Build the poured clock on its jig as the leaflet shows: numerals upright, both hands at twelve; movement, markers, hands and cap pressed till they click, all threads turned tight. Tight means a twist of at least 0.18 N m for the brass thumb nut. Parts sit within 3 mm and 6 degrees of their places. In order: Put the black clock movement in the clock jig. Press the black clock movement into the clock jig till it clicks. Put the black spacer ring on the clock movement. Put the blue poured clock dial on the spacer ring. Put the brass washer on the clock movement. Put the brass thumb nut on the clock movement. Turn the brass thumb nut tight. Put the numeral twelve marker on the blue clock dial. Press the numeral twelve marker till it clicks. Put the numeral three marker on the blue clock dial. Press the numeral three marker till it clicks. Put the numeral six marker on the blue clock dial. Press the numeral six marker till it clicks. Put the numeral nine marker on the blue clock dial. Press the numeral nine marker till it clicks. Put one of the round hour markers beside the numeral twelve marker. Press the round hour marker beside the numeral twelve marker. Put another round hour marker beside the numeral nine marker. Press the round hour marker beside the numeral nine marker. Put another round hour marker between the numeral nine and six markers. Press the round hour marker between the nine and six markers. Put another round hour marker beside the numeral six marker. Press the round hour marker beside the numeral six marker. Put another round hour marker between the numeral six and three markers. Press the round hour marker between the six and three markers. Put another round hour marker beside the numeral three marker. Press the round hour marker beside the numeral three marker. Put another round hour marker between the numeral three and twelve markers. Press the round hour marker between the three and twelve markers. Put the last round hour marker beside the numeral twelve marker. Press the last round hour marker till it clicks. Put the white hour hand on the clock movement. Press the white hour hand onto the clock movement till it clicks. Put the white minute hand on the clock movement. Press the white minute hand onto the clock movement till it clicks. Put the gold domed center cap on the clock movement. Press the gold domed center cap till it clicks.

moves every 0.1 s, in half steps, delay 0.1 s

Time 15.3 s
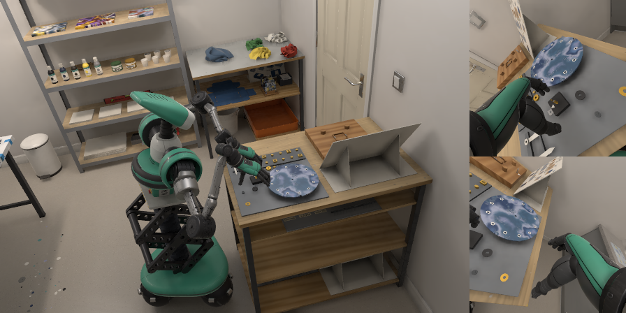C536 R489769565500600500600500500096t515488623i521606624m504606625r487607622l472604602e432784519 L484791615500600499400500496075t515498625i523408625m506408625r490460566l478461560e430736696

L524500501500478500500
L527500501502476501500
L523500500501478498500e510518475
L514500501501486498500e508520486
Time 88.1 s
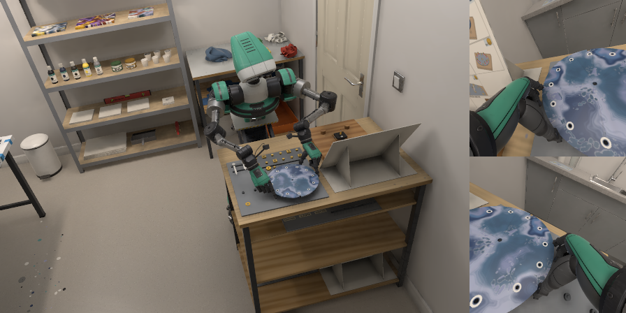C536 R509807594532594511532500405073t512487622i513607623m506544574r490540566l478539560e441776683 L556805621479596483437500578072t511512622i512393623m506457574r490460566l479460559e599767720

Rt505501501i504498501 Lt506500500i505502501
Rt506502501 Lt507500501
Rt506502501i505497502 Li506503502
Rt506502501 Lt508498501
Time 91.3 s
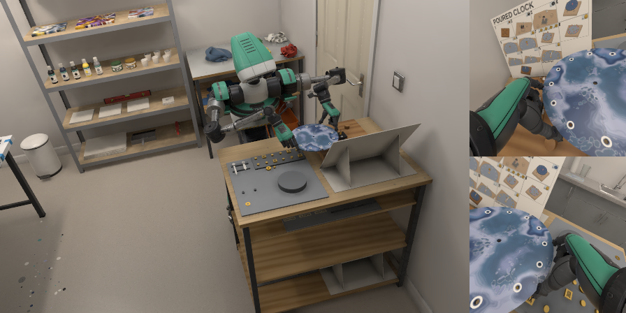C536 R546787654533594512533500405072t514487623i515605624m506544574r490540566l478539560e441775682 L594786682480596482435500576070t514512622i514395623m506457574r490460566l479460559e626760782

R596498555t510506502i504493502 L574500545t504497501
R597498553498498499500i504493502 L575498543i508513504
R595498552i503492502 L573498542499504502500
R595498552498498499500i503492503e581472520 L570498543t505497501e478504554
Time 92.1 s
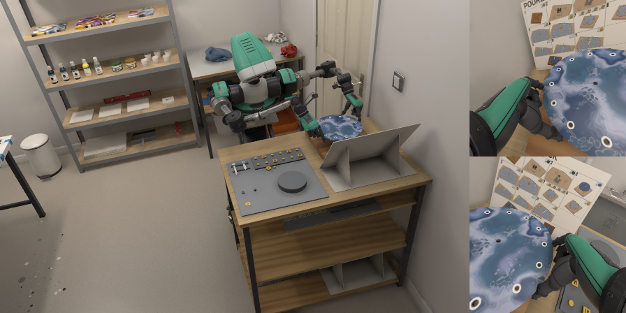C536 R580788671532594512534500406071t514486622i515601625m506544574r490540566l478539560e471765686 L628786700479596482434500575070t514511622i515395624m506457574r490460566l479460559e618761810

R532514521e521472512 L508518506i508514504
R518510515t510509502e510486507 L496512500t504497501
Rt509508502i504491502e506494505
Rt508507501 Lt502497501
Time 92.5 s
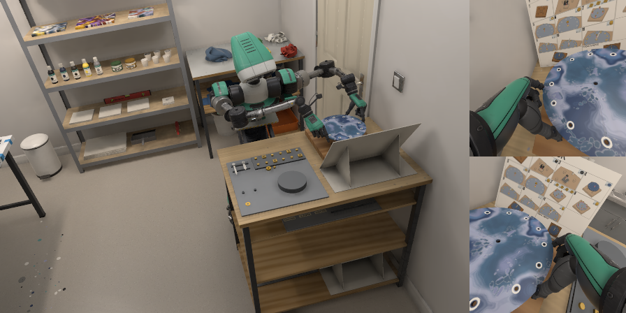C536 R585790673532594512534500406070t515487622i515600625m506544574r490540566l478539560e475759688 L633789702479596482434500575070t513511622i515395624m506457574r490460566l479460559e617761812

Rt507505501 L485500495
Rt508503500 Lt504497501
Rt506503500
Rt505503500
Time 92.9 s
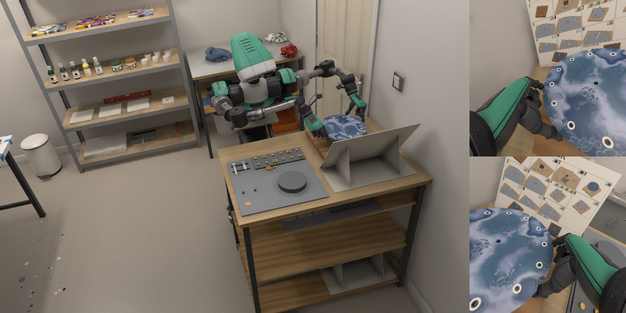C536 R585790673532594511534500406068t514489622i515600625m506544574r490540566l478539560e475759688 L633789702479596482434500575069t514511622i515396624m506457574r490460566l479460559e617761812

Rt502503501
R508498510t501503501 Lt504497501
Rt505503501
Rt505503501 Lt502497501
Rt508502501 Lt504497501
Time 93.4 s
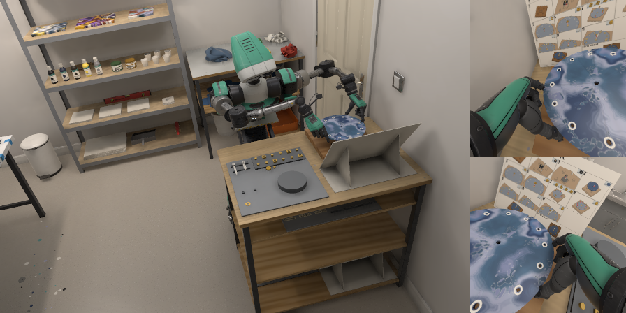C536 R585790673532594511533500406067t511490622i515600625m506544574r490540566l478539560e476759688 L633789702479596482434500575069t514511622i516397624m506457574r490460566l479460559e617761813

Lt500496501
Lt504497501
Lt504497501
Ri505491503
hold
Lt503497501
Lt504497501
R506500516499498497500 L486502498498508499500t501497501
R503504521497500497500e500490500 L485504500498510499500t505497501i507512503
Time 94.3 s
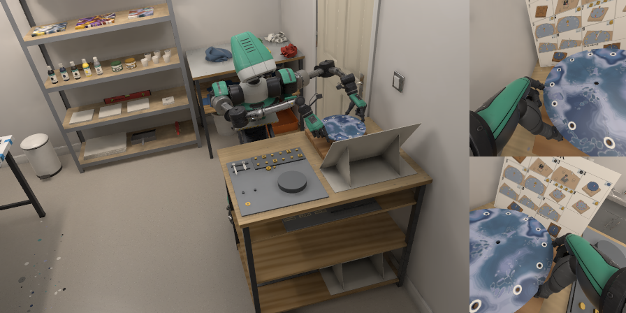C536 R585790673532594511533500406068t512490622i515601625m506544574r490540566l478539560e475759688 L633789702479596482434500575069t514511622i516397624m506457574r490460566l479460559e617761813

R503508521i506491502e500484500 L485506500498510499500t504497501
R508510517e505486502 L486510498498508499500t505497501
R508512512e507494503 L486512496t503497501
R508508510 L485512495t500497501
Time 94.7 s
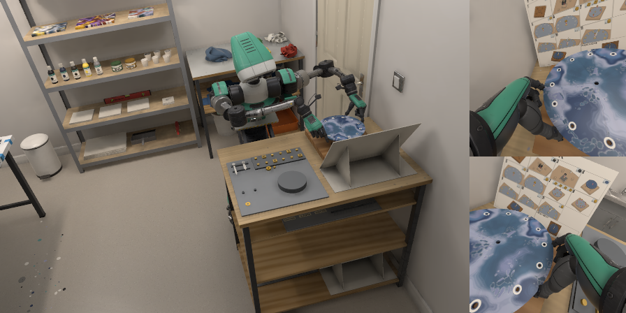C536 R584792675534594510532498405067t512490622i515600625m506544574r490540566l478539560e474757688 L633790703480596481436501577069t514511622i516398625m506457574r490460566l479460559e616761814

R508506510i505491502 L485508495t505497501
R508504510 L485506495t505497501
R508502510 Lt504498501
Lt502497501i506511503
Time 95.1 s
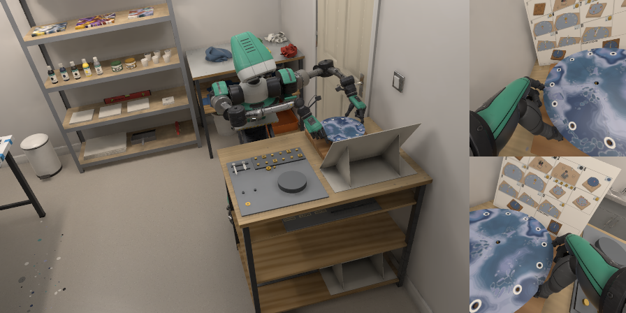C536 R584794675534594510532499405067t512490622i516599625m506544574r490540566l478539560e474757688 L633792703480596481436502576068t514511622i516398625m506457574r490460566l479460559e615761815

Lt504497501
Lt503497501
Lt505498501
hold
Li507511503
Lt506498500
hold
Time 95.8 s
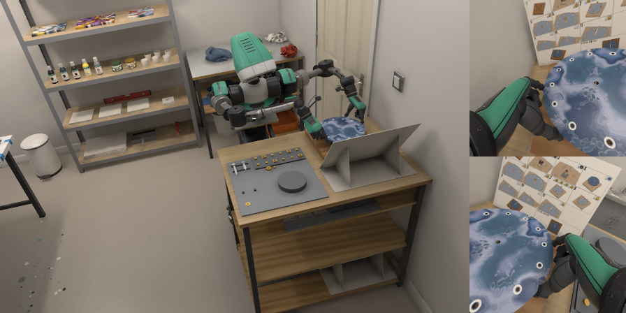C536 R584794675534594510532499405067t512490622i516599625m506544574r490540566l478539560e474757688 L632793703480596481436502577068t515511622i515398625m506457574r490460566l479460559e615761815

Ri504492502 Lt505497500
hold
Lt504498501
hold
Lt502497501
Lt505497501
Lt505497501
Lt503497501
Lt505498501
Lt505498501
Lt504497501
Lt505497500
R510498511500498500500 L487500494
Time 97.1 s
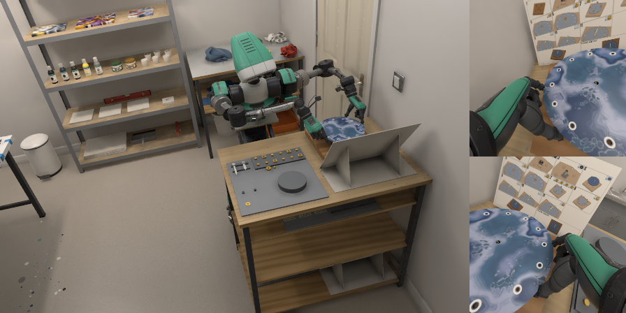C536 R584794675534594510532499405067t512490622i516599625m506544574r490540566l478539560e474757688 L632793703480596481436502577068t514511622i515398624m506457574r490460566l479460559e615761815

L487500494500508500500
R509500513 L487502494t503498501
R509502513498498499500 L487504494
R508504510 L487506494t504497501
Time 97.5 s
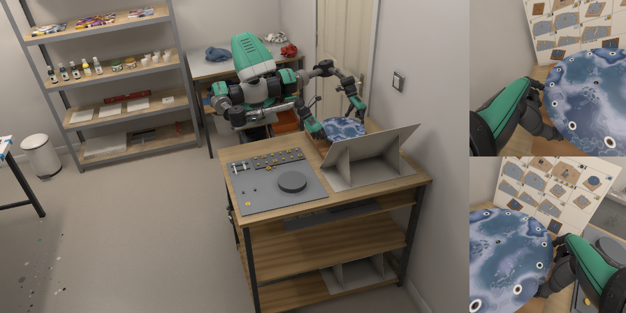C536 R584795675534594510531499405067t512490622i515599625m506544574r490540566l478539560e474757688 L633793703480596482436502577068t514511622i515398624m506457574r490460566l479460559e616761814

R508504510 L485508493
R508504510 Lt503497501
Lt505498501
L486500496t504498501
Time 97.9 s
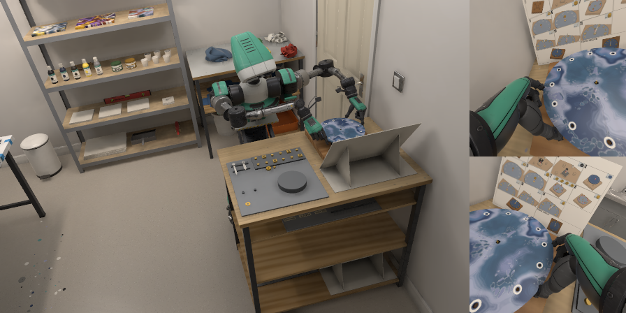C536 R584796675534594509531498405067t512490622i515599625m506544574r490540566l478539560e474758688 L633794702480596482436502577068t514511622i515398624m506457574r490460566l479460559e616761814

Lt503497501
Lt505497501
Lt504498500
Lt505498500
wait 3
Lt502497501
Lt504497501
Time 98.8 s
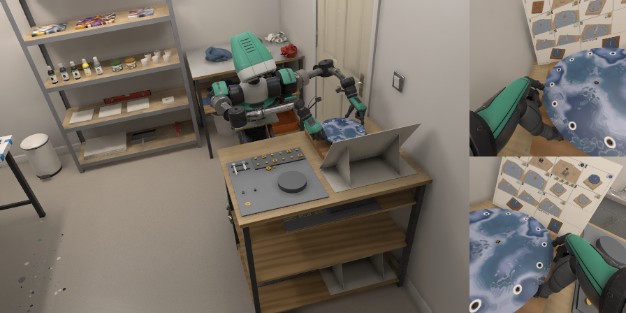C536 R584796675534594509531498405067t512490622i515599625m506544574r490540566l478539560e474758688 L633794703480596482436502577068t514511622i515398624m506457574r490460566l479460559e615761815

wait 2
Lt503498501
Lt502497501
Lt500497501
Lt504498501
Lt501497500
Lt504498500
Lt501498500
Lt504498501
Lt503498501
R508500510 L485500495t505498501
R508504510 L485504495
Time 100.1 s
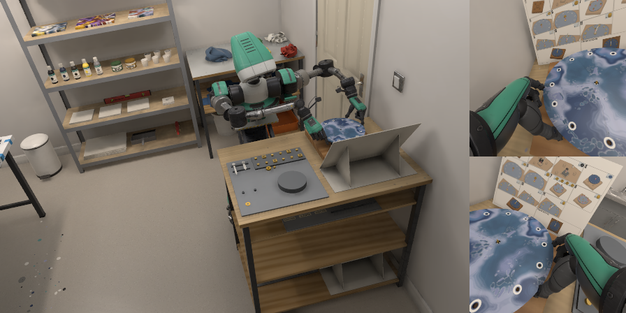C536 R584796675534594509531498405067t512490622i515599625m506544574r490540566l478539560e474758688 L633794703480596482436502577068t513510622i515398624m506457574r490460566l479460559e615761815

R508504510 L485506495t501497501
R508502510 Lt504498501
Lt503498501
R509500509 L485500493t506498501
Lt504498500
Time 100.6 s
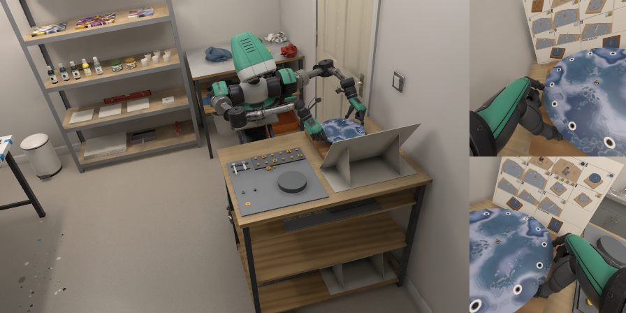C536 R584797675534594509531498405067t512490622i515599625m506544574r490540566l478539560e474758688 L633795703480596482436502577068t513510622i515398624m506457574r490460566l479460559e615761815

R510500511 L486502496t506498500
R509500513 Lt504498500
Lt504498501
R508500512 L485500495i508511503
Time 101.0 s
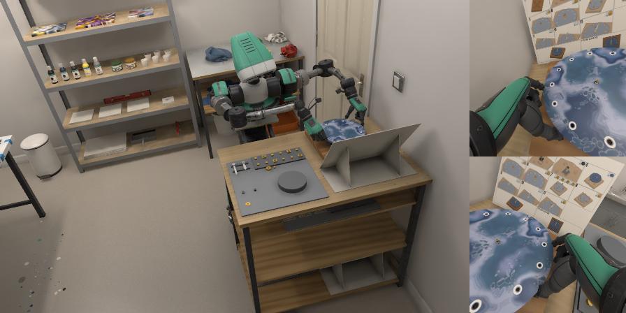C536 R584797675534594509531498405067t512490622i515599625m506544574r490540566l478539560e474758688 L633795703480596482436502577068t514510622i515398624m506457574r490460566l479460559e615761815

Lt502498501
R507500510 Lt505498501
R508502510 L485502493
Lt504498500i507511503
Lt505498500
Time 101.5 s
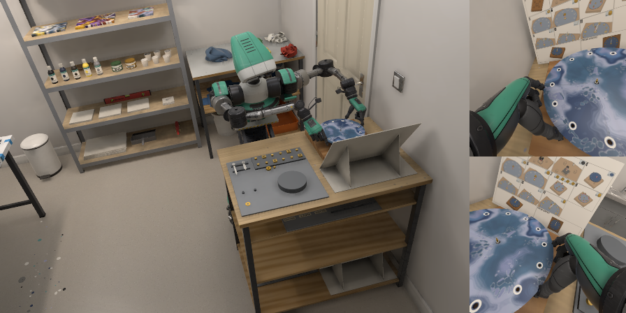C536 R584797675534594509531498405067t512490622i515599625m506544574r490540566l478539560e474759688 L633796703480596482436502577068t515511623i516398625m506457574r490460566l479460559e615760815

R508498510
Lt503498501
Lt504498501
Lt503497501
Lt505498501
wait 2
Lt504498500
Lt505498500
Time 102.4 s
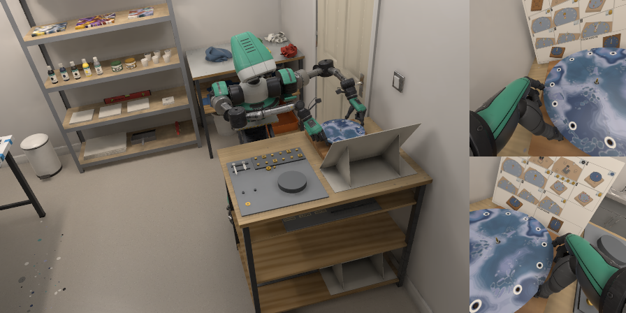C536 R584798675534594509531498405067t512490622i515599625m506544574r490540566l478539560e474759688 L633796703480596482436501577068t515511623i516398625m506457574r490460566l479460559e615760815

Lt504498500i506511503
Lt505498501
Lt503498501
Lt504498501
hold
Lt505498501
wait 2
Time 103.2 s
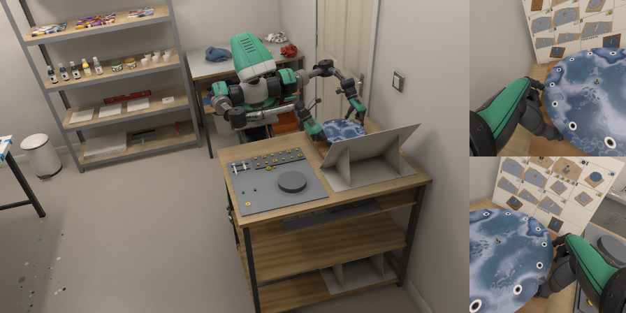C536 R584798675534594509531498405067t512490622i515599625m506544574r490540566l478539560e474759688 L633796703480596482436501577068t514511623i515398625m506457574r490460566l479460559e615760815

Lt507498500
Lt505498500
R508500510 L485500495
R508504510 L485504495t504498500
R508508510 L485508495
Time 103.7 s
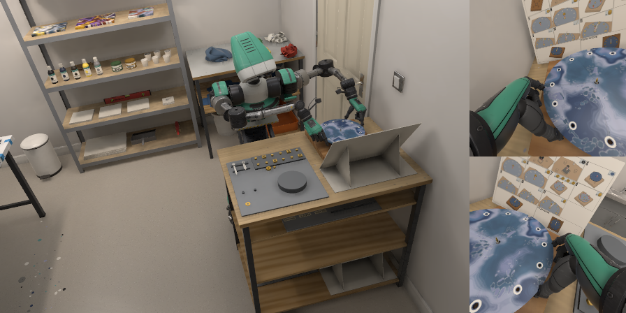C536 R584798675534594509531498405067t512490622i515599625m506544574r490540566l478539560e474759688 L633796703480596482437502577067t515510622i515398625m506457574r490460566l479460559e615760815

R508510510 L485510493t505499501
R510510511 L485512493t504499500
R510508511 L485512495
R510506511 L485508495
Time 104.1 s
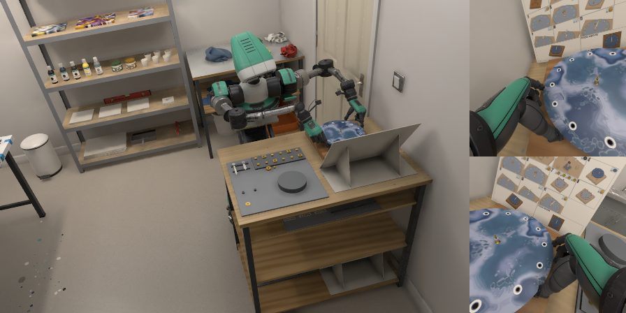C536 R584800675534594509531498405067t512490622i515599625m506544574r490540566l478539560e474760688 L633799703480596482436502577068t514510622i515398625m506457574r490460566l479460559e615760815

hold
hold
L485500495
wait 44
Li507511503
hold
hold
hold
Ri504492502
hold
hold
hold
hold
hold
hold
hold
hold
hold
hold
hold
hold
hold
hold
hold
R503498508 L488500497
R499500506 L494500499
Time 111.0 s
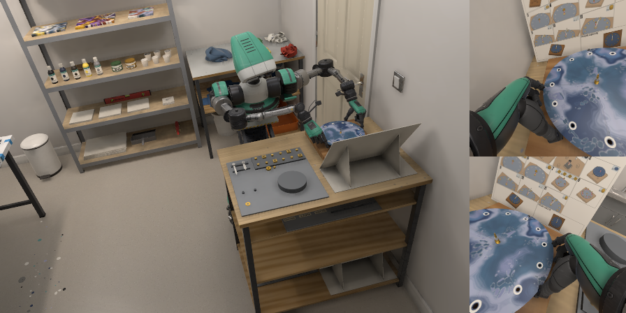C536 R584801675534594509531498405067t512490622i515599625m506544574r490540566l478539560e474761687 L633799703480596482436502577067t514510622i515398625m506457574r490460566l479460559e615760815

R495500502 L497500501
R492500498500498500500 L501500503
R488494497 L504500506i504509502
R486486496i501496501 L506496507
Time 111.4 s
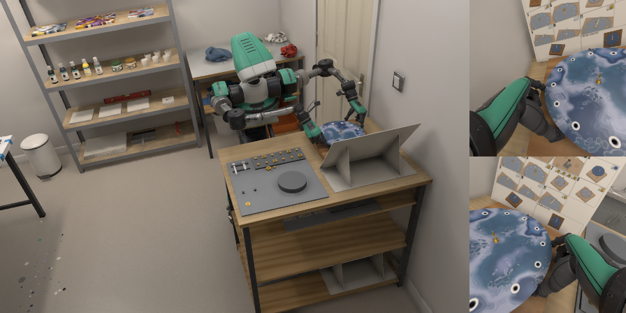C536 R583801674534594510532498405064t516491623i518596626m506544574r490540566l478539560e472761687 L634800703480596482437502578065t517509622i519402626m506457574r490460566l479460559e615760816

R488464497e493478497 L506482507t498502501i503506501
R492440498t499499500e494462499 L502466505t497503501i501503501
R480422500500502500500t498497500i499509499e487438500 L501448503i500501500
R458418501501504503500t497497500i496512497e466436498 L500436500i499500500
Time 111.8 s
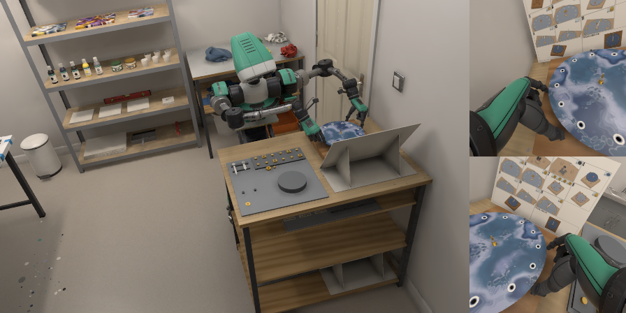C536 R581795674534593510532498405061t518491623i519592627m506544574r490540566l478539560e470757686 L635796704479596482438501578064t517511623i521407627m506457574r490460566l479460559e615761816

R427440502500506504500t498498500i497510497e443456489 L497442501i495492498
R403470504501508507500i498505498e426478484 L497458501i495488497
R391488503501510507500e411488483 L498476499i496490497
R388490504501510507500e408490489 L501488498
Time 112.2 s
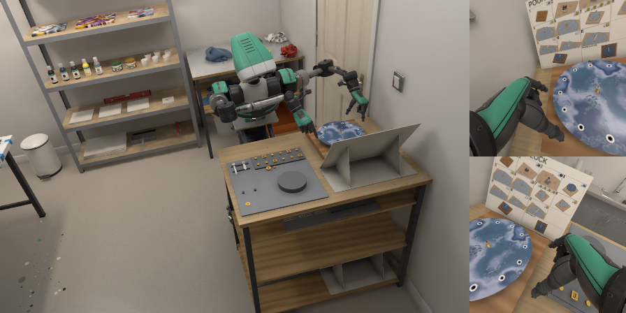C536 R567783675532594508528499404070t515488623i516601625m506544574r490540566l478539560e459747684 L635785705480596482438502579068t516512623i517400626m506457574r490460566l479460559e616761814

R388490504500510509500e410492494 Li499498499
R388490504500510509500e414494500
R388492504500510509500e410498505 Li500499500
R388492504501510507500e406496512
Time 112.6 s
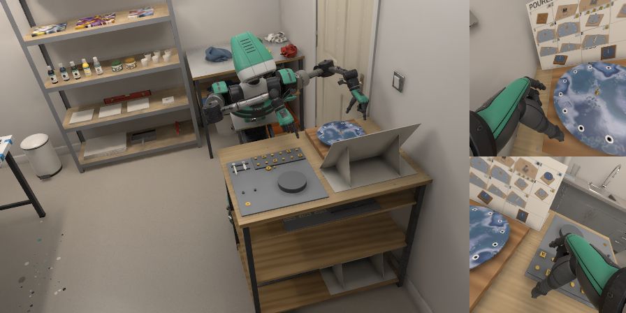C536 R544781676528596506521500402070t515488623i516602625m506544574r490540566l478539560e441746683 L635784704479596482438501579071t515512623i515395624m506457574r490460566l479460559e616761814

R387494506503510508500e408500517
R388492504502510510500e410502523
R388490504500510509500e407504530
R388490504500510509500e408506537
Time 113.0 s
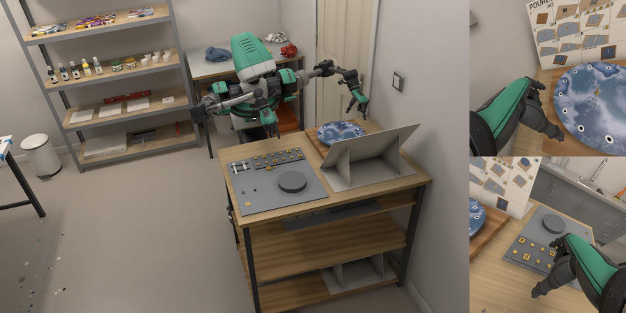C536 R521779677524597504513501401070t515488623i516602625m506544574r490540566l478539560e421745687 L635784704479596482438501579071t515512623i515394624m506457574r490460566l479460559e616760814

R386492503500510509500e409506546 L499498502
R388492504500510509500
R388492504503510508500
R388490504501510507500
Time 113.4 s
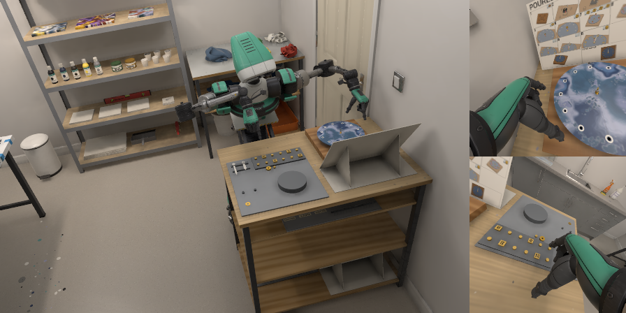C536 R497777678520598502506501400070t515488623i516602625m506544574r490540566l478539560e402747697 L635784705479596482438501579071t515512623i515394624m506457574r490460566l479460559e616761814

R386492503500510509500
R387492506500510509500
R388490504503510508500
R388488499503510508500
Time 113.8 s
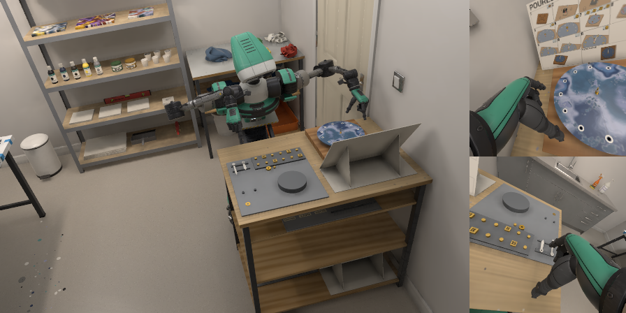C536 R474775679515599501499501400070t515488623i516602625m506544574r490540566l478539560e385752713 L635784704479596482438501579071t515512623i515394624m506457574r490460566l479460559e616761814

R410490499501508507500
R454496499
hold
R503500499
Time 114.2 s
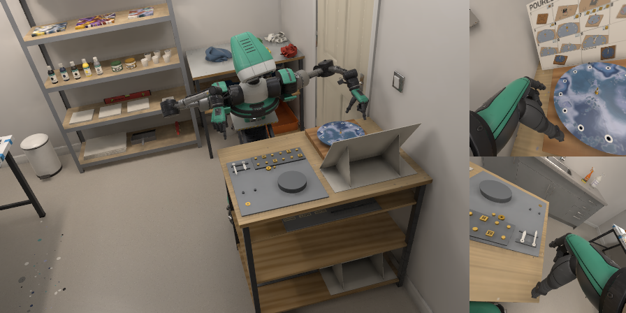C536 R456774679512599501493502400070t515488623i516602625m506544574r490540566l478539560e376756728 L635784705480596482438502579071t515512623i515394624m506457574r490460566l479460559e616761814

hold
hold
hold
B500497494
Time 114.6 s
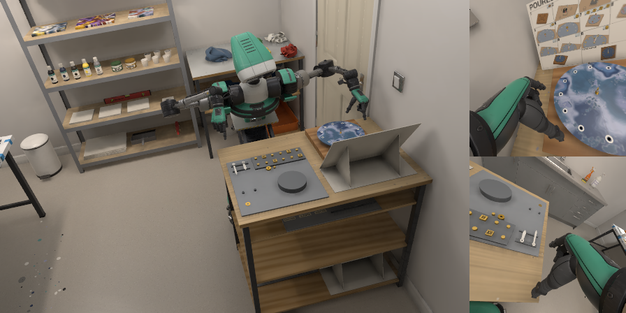C536 R457774679511599501493502400070t515488623i516602625m506544574r490540566l478539560e376756728 L635784704480596482438501579071t515512623i515394624m506457574r490460566l479460559e616761814

B500492484
B500486472
B500481461
B500476450
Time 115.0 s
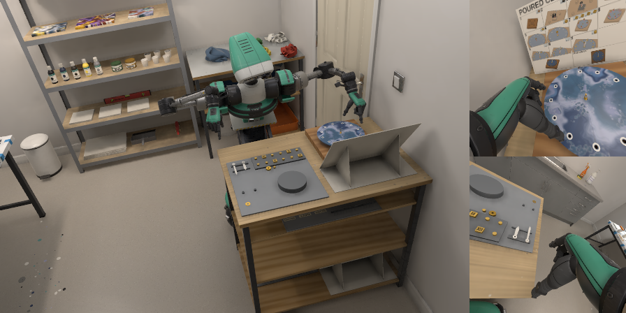C536 R447773681511599501488502401070t515488623i516602625m506544574r490540566l478539560e371756732 L627784696478596483443501582071t515512623i515394624m506457574r490460566l479460559e614761808

B500472441
B499468433
B499465427
B499462422
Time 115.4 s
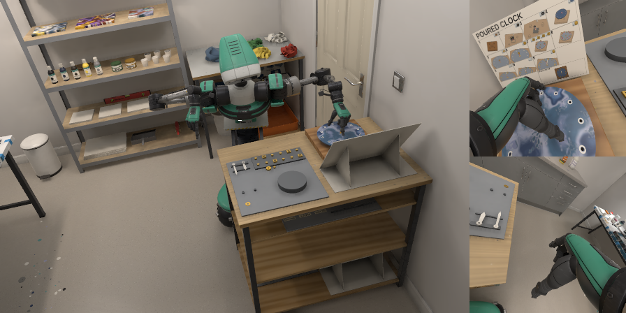C536 R417774689511599499470502405070t515488623i516602625m506544574r490540566l478539560e353756752 L597784672476596488459501591071t515512623i515394624m506457574r490460566l479460559e605761786

B499461420
B498460419
B498461419
B499462422
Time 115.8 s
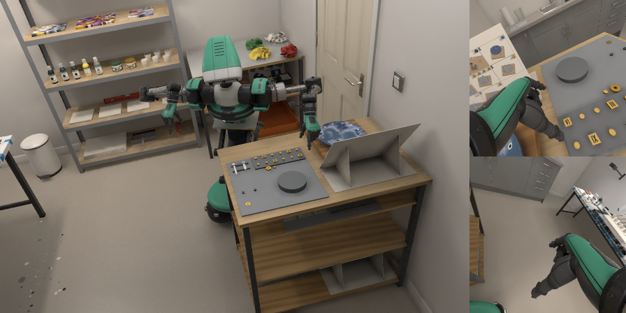C536 R381774707511599496449502414070t515488623i516602625m506544574r490540566l478539560e333756783 L551784649474596494481501598071t515512623i515394624m506457574r490460566l479460559e587761759

B499465427
B499468433
B499472441
B500476451
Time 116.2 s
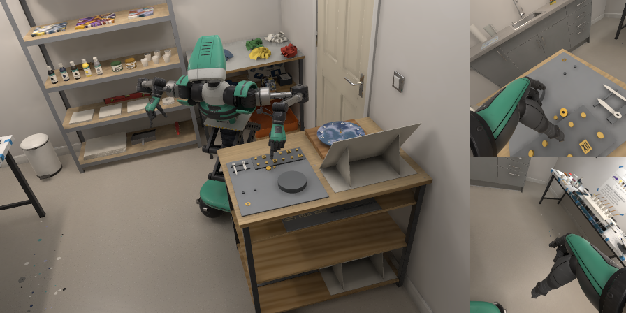C536 R350774734510599494431502428070t515488623i516602625m506544574r490540566l478539560e321756822 L504784638473596500503501600071t515512623i515394624m506457574r490460566l479460559e559761734

B500481461
B500486472
B500492484
hold
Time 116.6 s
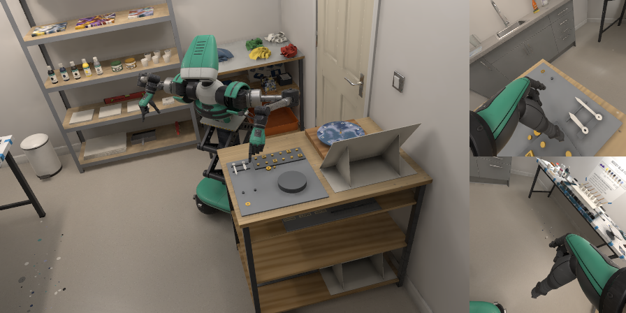C536 R341774745509599493425502434070t515488623i516602625m506544574r490540566l478539560e319756835 L486784637473596502512501599071t515512623i515394624m506457574r490460566l479460559e550761729

hold
hold
hold
hold
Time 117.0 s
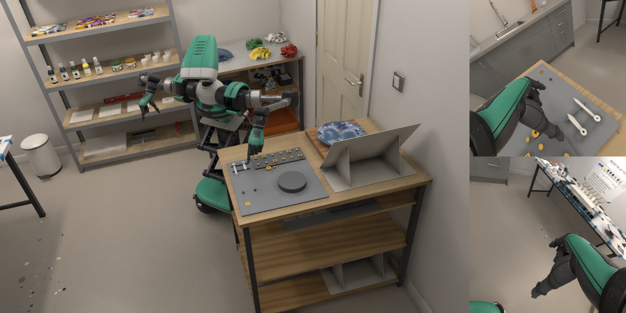C536 R341774745509599493425502434070t515488623i516602625m506544574r490540566l478539560e319756837 L485784637473596502512501599071t515512623i515394624m506457574r490460566l479460559e549761728

hold
hold
L498500471500498496500t500498501i500502501
L494500438501496491500t500493501i500507502
